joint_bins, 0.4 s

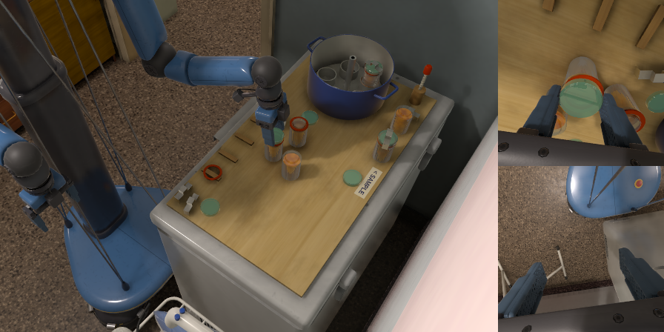R joints 0 -44 139 0 -95 0, 174 -215 953, 0 0 -100, 0 100 0, 94. L joints 12 5 105 0 -103 -3, 478 302 965, 12 2 -99, -17 99 0, 52. Torso joints 807. Base. Camera 922 -406 2000, -34 46 -82, 81 59 -1

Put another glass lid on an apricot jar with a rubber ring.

128 128 128 128 128 128 255 128 127 126 128 131 128 115 128 128 128 128
